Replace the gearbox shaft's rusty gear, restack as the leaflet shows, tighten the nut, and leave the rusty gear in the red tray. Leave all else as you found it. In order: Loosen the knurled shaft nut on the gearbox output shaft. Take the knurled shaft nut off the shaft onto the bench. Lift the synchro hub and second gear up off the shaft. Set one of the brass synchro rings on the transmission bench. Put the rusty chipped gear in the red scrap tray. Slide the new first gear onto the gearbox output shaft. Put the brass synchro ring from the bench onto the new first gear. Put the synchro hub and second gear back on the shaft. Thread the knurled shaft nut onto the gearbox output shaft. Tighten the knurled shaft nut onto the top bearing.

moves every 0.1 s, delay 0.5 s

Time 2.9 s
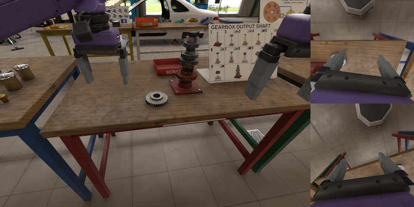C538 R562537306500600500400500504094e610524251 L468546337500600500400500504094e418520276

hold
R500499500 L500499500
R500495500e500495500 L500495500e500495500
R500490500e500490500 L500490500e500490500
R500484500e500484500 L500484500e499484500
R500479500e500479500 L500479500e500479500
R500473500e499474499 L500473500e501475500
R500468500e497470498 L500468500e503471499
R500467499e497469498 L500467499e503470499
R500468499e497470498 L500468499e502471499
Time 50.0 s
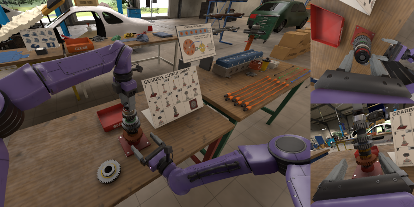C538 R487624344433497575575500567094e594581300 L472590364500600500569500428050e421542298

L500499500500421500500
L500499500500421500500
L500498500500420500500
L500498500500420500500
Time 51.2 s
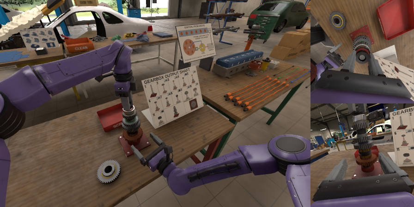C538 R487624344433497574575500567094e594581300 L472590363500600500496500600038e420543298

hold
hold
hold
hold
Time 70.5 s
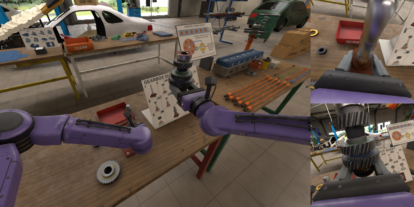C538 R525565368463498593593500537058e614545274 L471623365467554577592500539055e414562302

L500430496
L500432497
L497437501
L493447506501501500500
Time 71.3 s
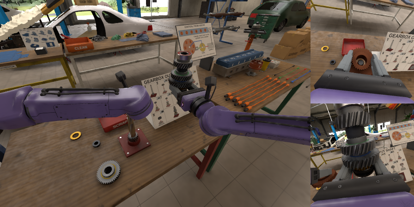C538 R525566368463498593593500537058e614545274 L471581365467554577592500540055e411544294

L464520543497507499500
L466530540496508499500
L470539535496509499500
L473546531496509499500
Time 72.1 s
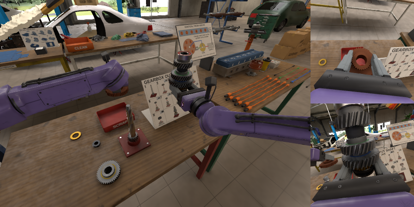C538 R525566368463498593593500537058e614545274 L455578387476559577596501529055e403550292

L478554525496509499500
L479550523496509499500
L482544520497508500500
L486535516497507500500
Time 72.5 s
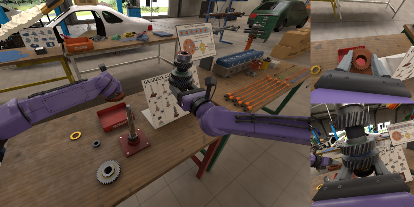C538 R525566368463498593593500537058e614545274 L447596398485564575598501519055e399560293

L490524510
L494514505499503500500
L497504500
hold
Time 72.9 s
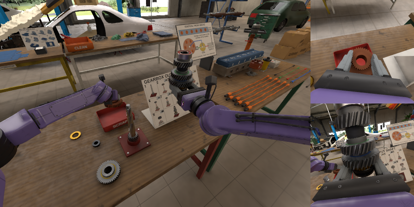C538 R525565368463498593593500537058e614545274 L440614408493569572600500509055e399570295

L500495496
hold
hold
hold
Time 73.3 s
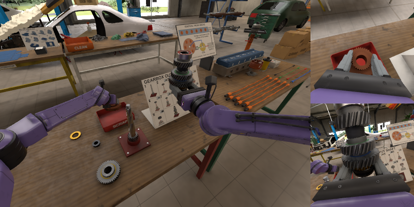C538 R525565368463498593593500537058e614545274 L436624412497571570600500504055e401575297

hold
L501493495
L501492495
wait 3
L500498496
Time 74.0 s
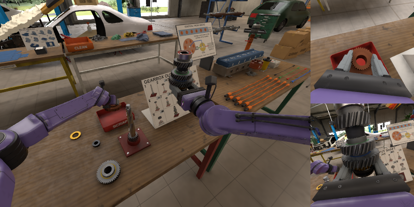C538 R525565368463498593593500537058e614545274 L436625413497571570600500503055e402576297

L500504496
L500515496
L501524496
L501530496
L500531496
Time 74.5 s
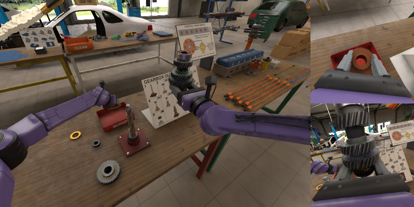C538 R525565368463498593593500537058e614545274 L436624412497571570600500503055e401576297

L500527496
L500521496
L500515496
L500510495
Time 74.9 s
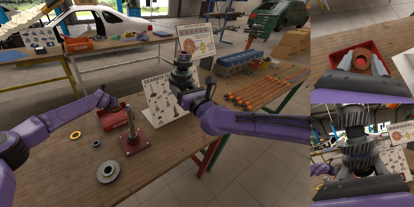C538 R525565368463498593593500537058e614545274 L436630413498571570600500503055e402578298

L500505496
L500501496
L500499496
hold
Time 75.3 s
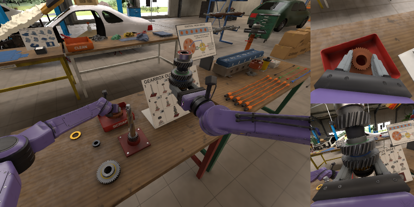C538 R525565368463498593593500537058e614545274 L436641413498571570600500503055e403582298

hold
L500495496501500500500
hold
hold
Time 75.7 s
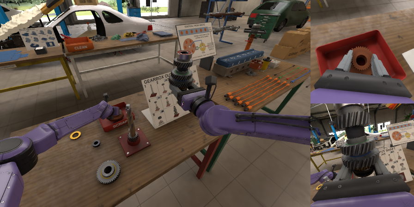C538 R525565368463498593593500537058e614545274 L436645413498571570600500503055e404584299

hold
L500497498500500500519
hold
hold
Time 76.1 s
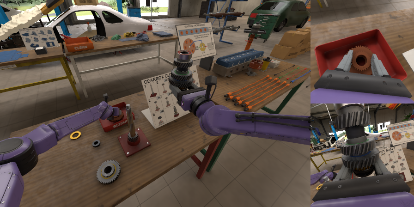C538 R525565368463498593593500537058e614545274 L436646412498571571600500503055e404585299

hold
L499496496
L500489492
L500475485
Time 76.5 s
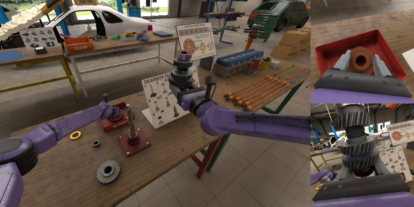C538 R525565368463498593593500537058e614545274 L436645413498570571600500503074e404585299

L500461476
L500451465500498500503e471478480
L500449455499494500500e470476477
L500454444498489500500e470478474
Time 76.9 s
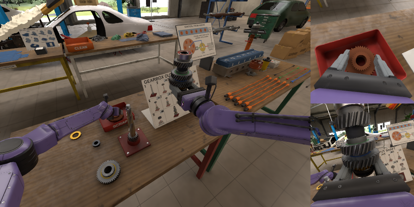C538 R525565368463498593593500537058e614545274 L436645413498571571600500503074e404585299

L500461435497484500500
L500469427496479500504
L501474422496476500500
L502481420496475501500
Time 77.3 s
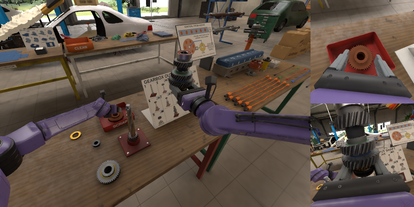C538 R525565369463498593593500537058e614545274 L436634405497571571600500504077e398580295

L505486421498476501500
L509494424500477502500
L514502427502479503500
L519510431504481505500
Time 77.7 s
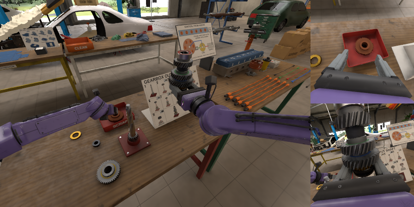C538 R525565369463498593593500537058e614545274 L436621385485573567598500522081e389572287

L523516434506483506500
L526521436507484506500
L528525438508485506500
L529527439509485507500
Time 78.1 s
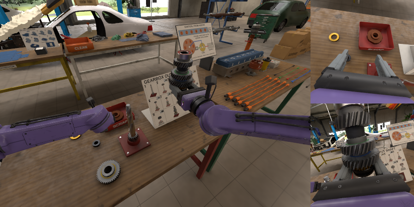C538 R525565369463498593593500537058e614545274 L439618361468573560589501546081e386567283

L529527440509486507500
L527525444508487507500
L524521451507489505500e573497527
L519516461506491504500e563497518
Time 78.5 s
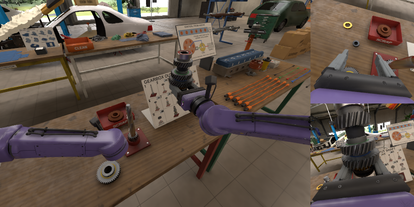C538 R525565369463498593593500537058e614545274 L446623340453567557578502562081e392562289

L513511471504494503500e546497511
L507506481502496502500e529500505
L503503490
hold
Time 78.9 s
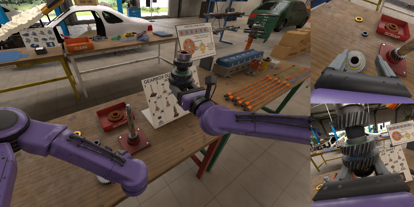C538 R525565369463498593593500537058e614545274 L456632322440558555568501574081e413560302

hold
hold
hold
hold
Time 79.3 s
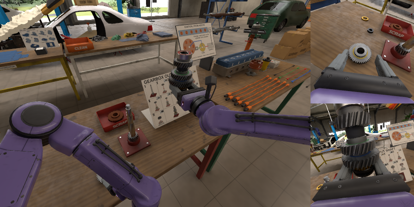C538 R525565369463498593593500537058e614545274 L460636314434553553563500578081e430559307

L500500498
L499501499
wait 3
L497501500
L494504502501500500497
